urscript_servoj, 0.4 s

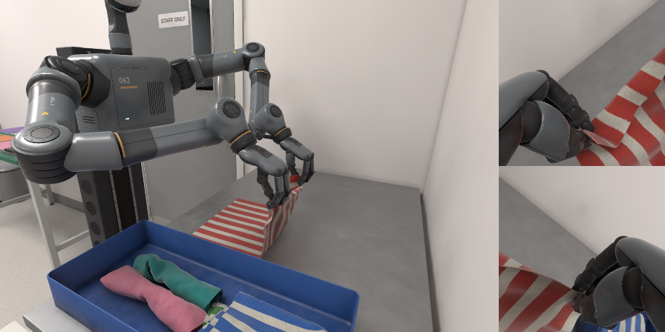R joints 49 46 -57 109 28 -76 68, 623 -83 977, 7 0 -100, 100 1 7, 0, tips 17 46 121, 24 56 124, 6 56 124, -13 52 121. L joints 96 63 -122 114 33 -44 106, 608 150 939, 6 -1 -100, -100 -1 -6, 0, tips 15 -42 122, 24 -53 124, 6 -54 125, -13 -48 121. Torso joints 689. Base. Camera 858 -625 1260, -46 83 -32, 87 48 0
servoj([0.8577, 0.7959, -0.9976, 1.8946, 0.4917, -1.3332, 1.1950]) # right
rq_move(255) # right
set_thumb([0.017, 0.046, 0.121]) # right
set_index([0.024, 0.056, 0.124]) # right
set_middle([0.006, 0.056, 0.124]) # right
set_ring([-0.013, 0.052, 0.121]) # right
servoj([1.6719, 1.1076, -2.1212, 1.9943, 0.5735, -0.7637, 1.8584]) # left
rq_move(255) # left
set_thumb([0.015, -0.042, 0.122]) # left
set_index([0.024, -0.053, 0.124]) # left
set_middle([0.006, -0.054, 0.125]) # left
set_ring([-0.013, -0.048, 0.121]) # left
set_torso([0.689])
set_base([0.000, 0.000, 0.0000])

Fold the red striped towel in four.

servoj([0.8316, 0.8234, -0.9854, 1.9816, 0.4807, -1.3779, 1.2188]) # right
set_thumb([0.019, 0.057, 0.115]) # right
set_index([0.023, 0.045, 0.120]) # right
set_middle([0.006, 0.052, 0.122]) # right
servoj([1.6695, 1.1466, -2.1193, 2.0586, 0.5281, -0.8011, 1.8809]) # left
set_thumb([0.020, -0.063, 0.113]) # left
set_index([0.023, -0.041, 0.120]) # left
set_middle([0.006, -0.047, 0.122]) # left
set_base([0.000, 0.000, -0.0004])
